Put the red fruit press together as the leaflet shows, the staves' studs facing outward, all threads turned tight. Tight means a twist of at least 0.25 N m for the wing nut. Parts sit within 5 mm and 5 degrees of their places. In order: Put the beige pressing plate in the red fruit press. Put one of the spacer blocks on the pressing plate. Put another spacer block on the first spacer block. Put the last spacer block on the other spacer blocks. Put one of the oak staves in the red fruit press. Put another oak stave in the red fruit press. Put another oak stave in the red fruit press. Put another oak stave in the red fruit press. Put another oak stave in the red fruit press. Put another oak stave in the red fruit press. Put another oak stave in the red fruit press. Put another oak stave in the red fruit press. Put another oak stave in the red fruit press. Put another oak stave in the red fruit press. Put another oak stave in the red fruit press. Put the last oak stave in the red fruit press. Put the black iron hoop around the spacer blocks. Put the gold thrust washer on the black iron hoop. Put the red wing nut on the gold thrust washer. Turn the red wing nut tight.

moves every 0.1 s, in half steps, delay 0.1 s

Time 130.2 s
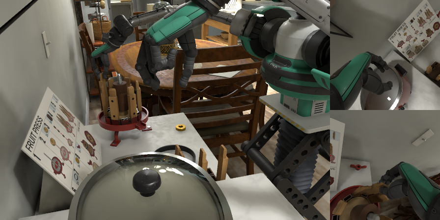C525 R440586521497600501406497534004t514536625i525555626m506557625r489543556l478542551e536529558 L507543368500600500600500497033t515478624i523429626m506429625r490460566l478461559e600539353

R504508500
R502510499
R500514500
R500518500
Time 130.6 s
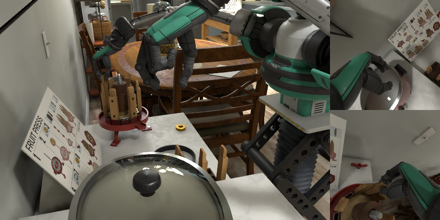C525 R441588520497600501406497534004t514536625i525555626m506557625r489543556l478542551e536530559 L507543368500600500600500497033t515478624i523429626m506429625r490460566l478461559e600539353

R503522501
R504526500
R503526501499500503500
R503524501
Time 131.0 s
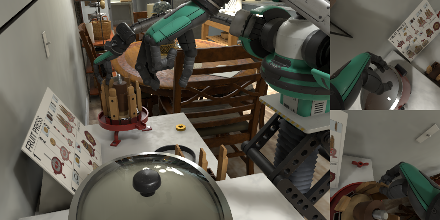C525 R441593520497600501406497534004t514536625i525555626m506556625r489543556l478542551e536531560 L507543368500600500600500497033t515477624i523429626m506429625r490460566l478461559e600539353

R503514501
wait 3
Rt503517494i497491496m500492496
Rt501506498i499497499m500497499
R501502502t500499500i500501500m500501500
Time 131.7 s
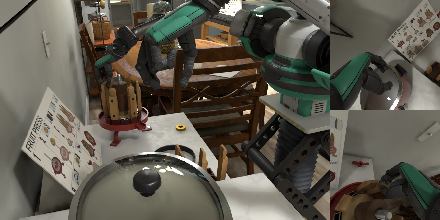C525 R442595520496600500406496534005t514536625i524555626m506556625r489543556l478542551e536532560 L507543368500600500600500497033t515478624i523429626m506429625r490460566l478461559e600539353

R501496502t500499500
R500482500t500499500i500502500m500502500
R501464497t500498500i500502500m500502500
R503450489500498500500t501495500i500507500m500505500r500499501l500499501
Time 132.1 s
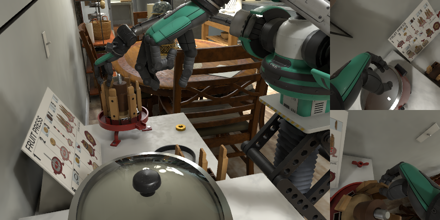C525 R442593520496600500406496534009t514533625i524557626m506559626r489543556l478542551e536532561 L507543368500600500600500497033t515477624i523429626m506429625r490460566l478461559e600539353

R510446473500496500500t501492499i500510499m500509499r500499502l500500503
R519456438501492502500t501495499i500508499m500506499r500498506l500499504
R529472404501490502500m500503500r500499504l501498505e491478466
R537488385501488502500i499501500r500499507e488478456
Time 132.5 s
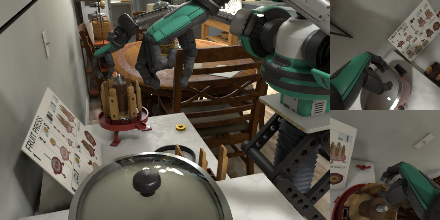C525 R446583508495600500404495529025t515527624i524567625m506566625r490541561l478541555e536527557 L507543368500600500600500497033t515478624i523429626m506429625r490460566l478461559e600539353

R542500382500486500500l501500502e488486456
R550504385500484500500r500499503l500500502e487490454
R557508388500484500500r500500501e490490455
R563510391500484500500e492488454
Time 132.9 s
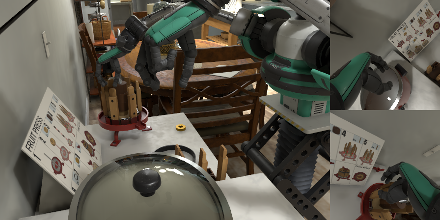C525 R455583486495600500402495520025t515527624i523567625m506566625r490540565l478540558e534525549 L507543368500600500600500497033t515478624i523429626m506429625r490460566l478461559e600540353

R568512395500484500500l501500501e492492454
R572516397501484502500e493494453
R573518399501484502500l501499501e494496450
R576518400500484500500e495496445
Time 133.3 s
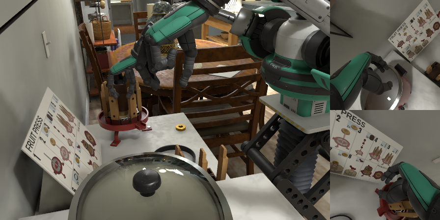C525 R469586463494600501401494508025t515527624i523567625m506566625r490540566l479540559e532523539 L507543368500600500600500497033t515478624i523429626m506429625r490460566l478461559e600540353

R576518400500484500500e497498439
R577520402500484500500e499500436
R578520403498484501500e502502432
R578520403498484501500e503506431
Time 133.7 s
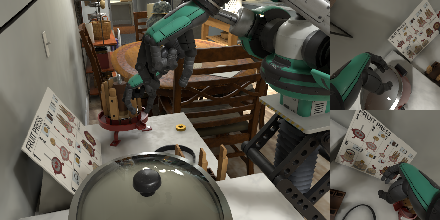C525 R486590441493600500400493496025t515527624i523567625m506566625r490540566l479539560e532523526 L507543368500600500600500497033t515477624i523429626m506429625r490460566l478461559e600540353

R579522405500484500500e507512424
R579522405500484500500e511514424
R580524407500484500500
R570520417498486501500e507538438
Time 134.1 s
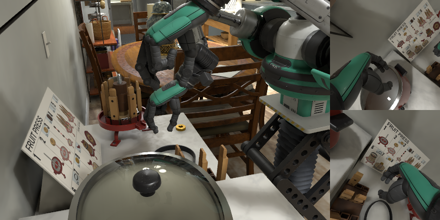C525 R503595421493600499401493484025t515527624i523567625m506566625r490540566l479539560e533525510 L507543368500600500600500497033t515478624i523429626m506429625r490460566l478461559e600540353

R558520433498488501500e500554453
R534516459498492501500e497548472
R515512482e496532489
Re497516499
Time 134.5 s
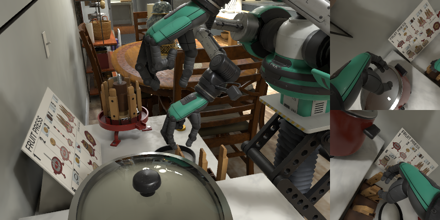C525 R513599408492600499403492477025t515527624i523567625m506566625r490540566l479539560e534534499 L507543368500600500600500497033t515477624i523429626m506429625r490460566l478461559e600539353

hold
hold
hold
R500512500e497516502
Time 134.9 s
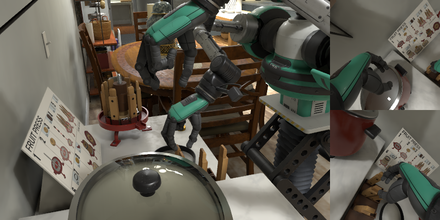C525 R514600408492600498403492477025t515527624i523567625m506566625r490540566l479539560e534536499 L507543368500600500600500497033t515477624i523429626m506429625r490460566l478461559e600540353

R500526500500498500500e492536502
R500534500e492546502
R501536502e492552502
R498528501e496540500
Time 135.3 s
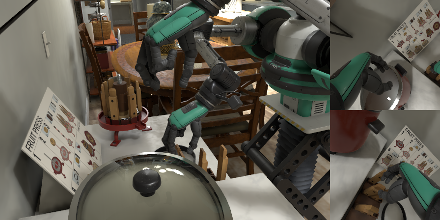C525 R514605408492600498403492476025t515527624i523567625m506566625r490540566l479539560e533542499 L507543368500600500600500497033t515478624i523429626m506429625r490460566l478461559e600540353

R500526500t500503500i500498500m500497500e498530501
Rt500505500i500496500m500495500e500514500
Ri500496500m500495500
R501502502t500504500i500496500m500495500
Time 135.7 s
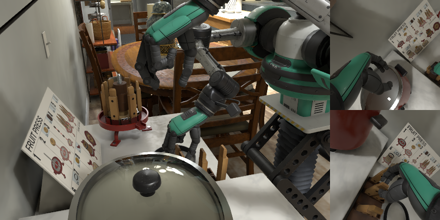C525 R513609408492600498403492477018t515530624i523564625m506563625r490540566l479539560e532548499 L507543368500600500600500497033t515478624i523429626m506429625r490460566l478461559e600539353

Rt500504500i500496500m500495500
R500500500t500504500i500495500m500495500
Rt500504500i500495500m500495500
Rt499500500i500495500m500499500
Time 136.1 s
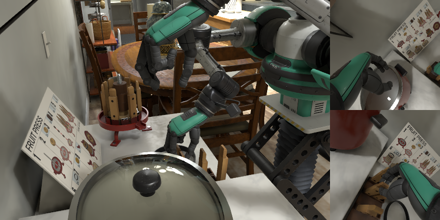C525 R513610408492600498403492477009t515534624i523559625m506557626r490540566l479539560e532549499 L507543368500600500600500497033t515477624i523429626m506429625r490460566l478461559e600540353

Rt500499500i500495500
Rt500503499i500499500m500498499
Rt501512497i499498499m500494498r500500499l500500499
Rt502519494i499495497m500492496r500500497l500500497
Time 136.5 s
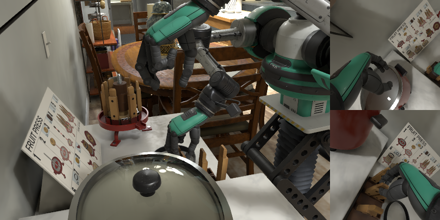C525 R513610408492600498403492477007t515533625i524556626m506556626r490540566l479539560e532549499 L507543368500600500600500497033t515477624i523429626m506429625r490460566l478461559e600540353

R500496500t502522492i498491496m500490495l501500497
R503480501t502520492i498490496r500500497l501501497e499502505
R503456501m499489495r500500497l501501497e497508506
R506426503e496506509
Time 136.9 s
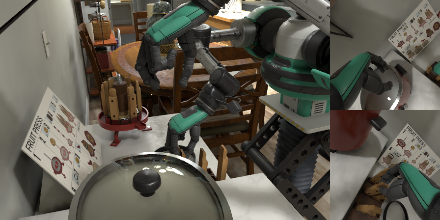C525 R514605408492600498403492476005t516536624i523556625m507556625r490540562l479540555e532549500 L507543368500600500600500497033t515478624i523429626m506429625r490460566l478461559e600539353

R510408506r500500497l500500498e497490506
R520424511500498500500
R528460521502494499500r500501497l500500498
R524486541501492497500
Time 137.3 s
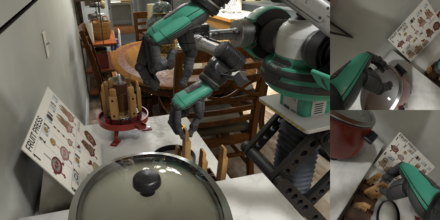C525 R517591410492600498403492475005t516536624i523556625m507555626r490540559l479540553e531547502 L507543368500600500600500497033t515478624i523429626m506429625r490460566l478461559e600540353

R512500565501490497500
R497498594501486497500t501519493r500501499l500501499e478498601
R486492618501484497500e483496628
R477486627501482497500e494498647
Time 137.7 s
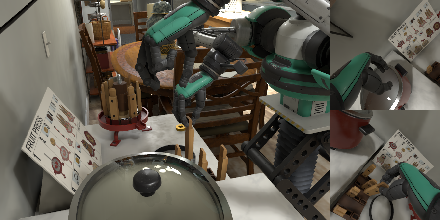C525 R518590426493600498406493467005t516536624i523556625m507555626r490541557l478541552e527547516 L507543367500600500600500497033t515477624i523429626m506429625r490460566l478461559e600540353

R474486629501482497500r500501499l500501499e509502650
R471482628502484499500e526500647
R470482627503484498500e541504641
R466482624502484496500e556502634
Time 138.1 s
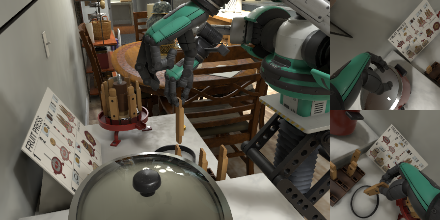C525 R513586453494600497411493455005t516536624i523556625m507555626r490542556l478542551e529547547 L507543368500600500600500497033t515477624i523429626m506429625r490460566l478461559e600540353

R465484625501484497500e571504628
R460484626501486497500e580504616
R457486625501486497500e585506601
R453486621502486499500e583502581
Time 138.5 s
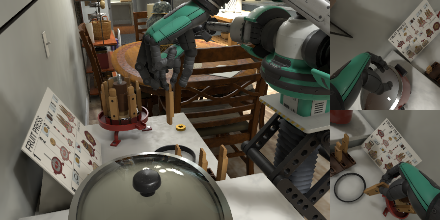C525 R505583480496600497416495445005t516536624i523556625m507555626r490542556l478542551e543548575 L507543368500600500600500497033t515478624i523429626m506429625r490460566l478461559e600539353

R449488618502486499500
R442492615502486499500
R436500612501488497500
R426502606502490499500
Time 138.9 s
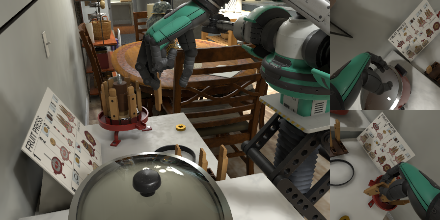C525 R493581506497600498422496437005t516536624i523556625m507555626r490542556l478542551e559549590 L507543368500600500600500497033t515478624i523429626m506429625r490460566l478461559e600539353

R422506599502490499500
R427508589502492499500
R439508573501494502500
R462508546501496502500
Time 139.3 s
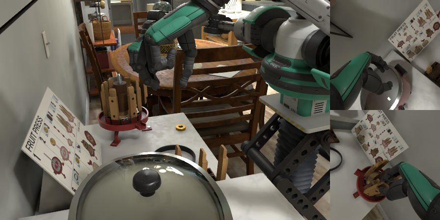C525 R477583526499600498426498432005t516536624i523556625m507555626r490542556l478542551e562550592 L507543368500600500600500497033t515478624i523429626m506429625r490460566l478461559e600539353

R484508521
R496506505
hold
hold
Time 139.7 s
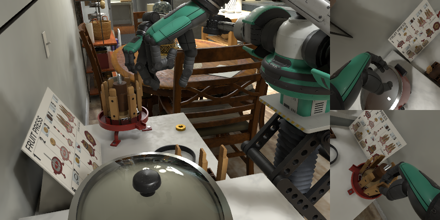C525 R473584531498600498427498431005t516536624i523556625m507555626r490542556l478542551e561550591 L507543368500600500600500497033t515478624i523429626m506429625r490460566l478461559e600539353

hold
R492502495500496500500
R484506489500492500500
R480506486
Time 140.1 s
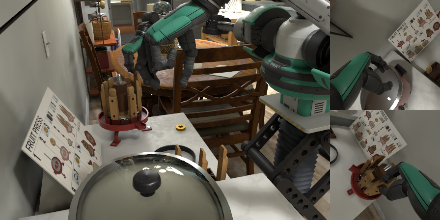C525 R472585530498600498429498430005t516536624i523556625m507555626r490542556l478542551e561550591 L507543368500600500600500497033t515478624i523429626m506429625r490460566l478461559e600539353

R484506489
R490506492
R495508496i499491497m498489494r499501500
R499508498
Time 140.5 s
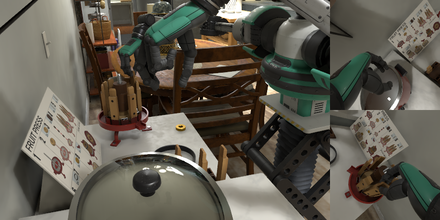C525 R469586528498600498430498429005t516536624i523556625m507555626r490542556l478542551e557551588 L507543368500600500600500497033t515477624i523429626m506429625r490460566l478461559e600539353

R502510499
R502514499501500502500e501496502
R502518499e504498502
R502524499e504504502
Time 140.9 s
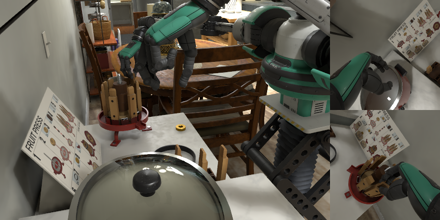C525 R469588527497600499430497429004t516536624i524556625m505555625r489543556l478542551e557551588 L507543368500600500600500497033t515478624i523429626m506429625r490460566l478461559e600540353

R502534499502500499500e500504500
R500540500503500498500
R497542499t501520493m501490496
R497544502503500498500
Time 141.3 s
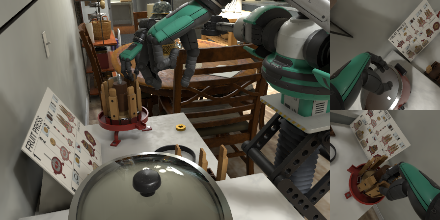C525 R470590526496600499430497429004t516536624i524556626m505555625r489543556l478542551e557551588 L508543367500600500600500497033t515477624i523429626m506429625r490460566l478461559e600539353

hold
R495544508
hold
R493542509
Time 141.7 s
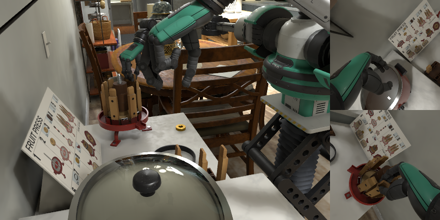C525 R470590525496600500430497429005t516537624i525557626m507556626r489543556l478542551e557551588 L508543367500600500600500497033t515477624i523429626m506429625r490460566l478461559e600539353

R495530508
R495516508
R495496508
R497478506
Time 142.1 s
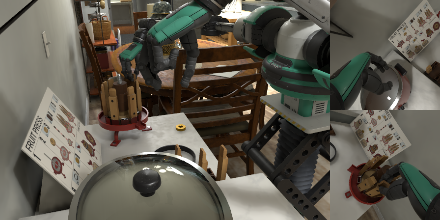C525 R469590526497600501430499429005t516537624i525557626m507556626r489543556l478542551e557551588 L507543367500600500600500497033t515478624i523429626m506429625r490460566l478461559e600540353

R505466509
R516464511497502499500
R523478515496504500500
R522492517497506499500
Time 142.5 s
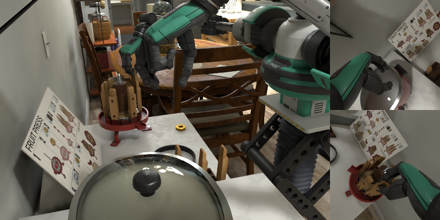C525 R471584528498600499429498430005t516537624i525557626m507556626r489543556l478542551e558550589 L507543368500600500600500497033t515478624i523429626m506429625r490460566l478461559e600539353

R513500513
hold
hold
hold
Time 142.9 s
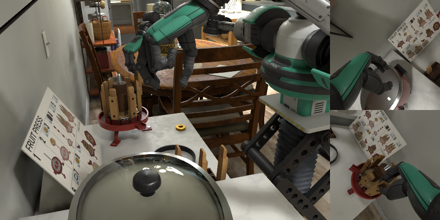C525 R473584530498600499427498431005t516537624i525557626m507556626r489543556l478542551e561550591 L507543368500600500600500497033t515478624i523429626m506429625r490460566l478461559e600539353

R495504491500494500500
R489510485498492501500
R484516484499494498500
R485516486500498500500
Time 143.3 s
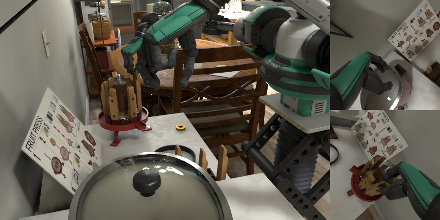C525 R472585528498600498430497429005t516537624i525557626m507556626r489543556l478542551e560550590 L507543368500600500600500497033t515478624i523429626m506429625r490460566l478461559e600539353

R489514490
R495510496
R499508498
R500508500
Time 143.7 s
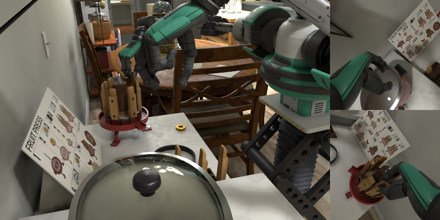C525 R469588527498600498430497428005t516537624i525557626m507556626r489543556l478542551e557551588 L507543368500600500600500497033t515477624i523429626m506429625r490460566l478461559e600539353

R501512502497500499500
R501518502
R498524501
R498526501
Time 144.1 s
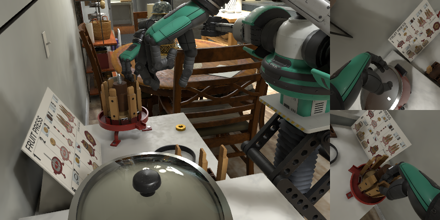C525 R470592527499600497430497428005t516537624i525557626m507556626r489543556l478542551e558552589 L507543368500600500600500497033t515478624i523429626m506429625r490460566l478461559e600539353

R498526501499500498500
R498524501
R497516499
R500506500502500499500
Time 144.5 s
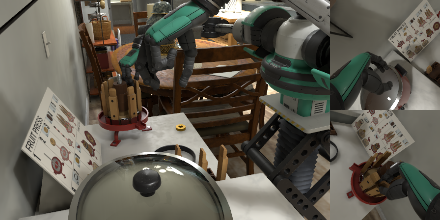C525 R469597527499600496430497428005t516536624i525556626m507555626r489543556l478542551e557553588 L507543368500600500600500497033t515477624i523429626m506429625r490460566l478461559e600539353

R500504500
hold
Rt501515495i498493498m499492496
Rt500505498i499498499m499497498
R500502500t500499500i500501500m500501500
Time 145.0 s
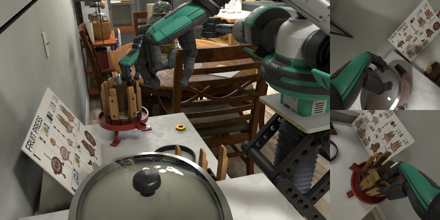C525 R469597527500600497430498428005t516536624i524557626m507556626r489543556l478542551e557553588 L507543368500600500600500497033t515477624i523429626m506429625r490460566l478461559e600539353

R499500498t500499500i500501500m500502500
R499496498t500499500i500502500m500502500
R499482498t500498500i500503500m500503500
R501464497t500495500i500506500m500508500r500499501l500499501
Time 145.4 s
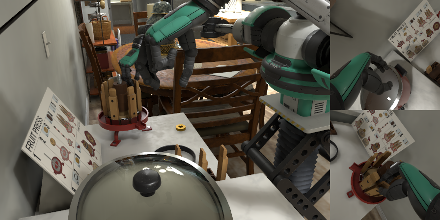C525 R469596527500600497430498428009t516533625i524558626m507557626r489543556l478542551e557553588 L507543368500600500600500497033t515478624i523429626m506429625r490460566l478461559e600539353

R506448490500502500500t499492500i500508500m500510500r500500503e497482499
R514442476501504502500t499495500m500507500r500498506l501498505
R530450445502508503500i500503500r500499503l501499504
R547464414506512506500r501497504l501499506
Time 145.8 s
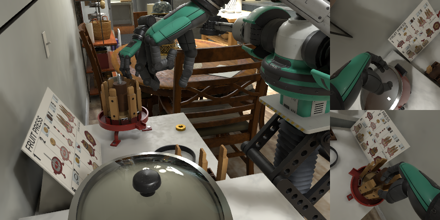C525 R471586523499600498429497430025t516527625i524566626m507567626r490542561l478540554e557550588 L507543368500600500600500497033t515478624i523429626m506429625r490460566l478461559e600540353

R555480396507516508500r501498504
R555490389507518508500l501499503
R553500385506518506500r500500502
R548508384506518506500l500500501e444490447
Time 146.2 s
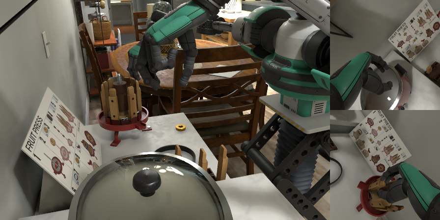C525 R482582501493600503421496439025t515527625i524567626m507567626r491539565l479539559e553549585 L507543368500600500600500497033t515477624i523429626m506429625r490460566l478461559e600540353

R545516383506518506500r499501501e435486429
R543518384506518506500
R542520382506516506500
R540522382506516506500
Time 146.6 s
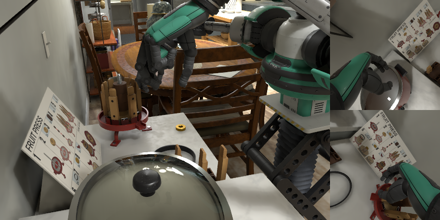C525 R492585476490599508414495450025t515527625i524567626m507567626r490540566l479539560e539547570 L507543368500600500600500497033t515478624i523429626m506429625r490460566l478461559e600539353

R540524382506518506500e446498372
R541524383506518506500e459492367
R539524384506516506500
R538524383508516505500
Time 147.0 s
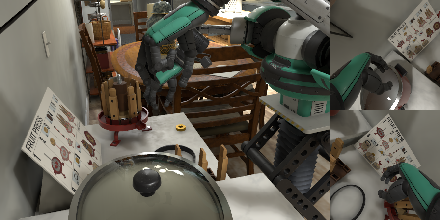C525 R500590451487598514408494461025t515527625i524567626m507567626r490540566l479539560e528546543 L507543368500600500600500497033t515478624i523429626m506429625r490460566l478461559e600540353

R538526383508518505500
R539526384506516506500e519504354
R534526399505514504500
R527520419504510502500
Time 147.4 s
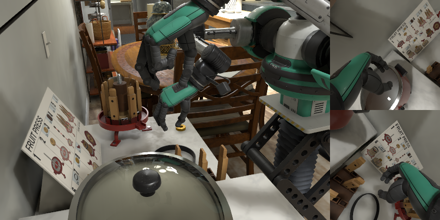C525 R508596426486597521404493473025t515527625i524567626m507567626r490540566l479539560e528548512 L507543368500600500600500497033t515477624i523429626m506429625r490460566l478461559e600540353

R517518450501506502500
R507512480
R501506497
R498502501500500500500
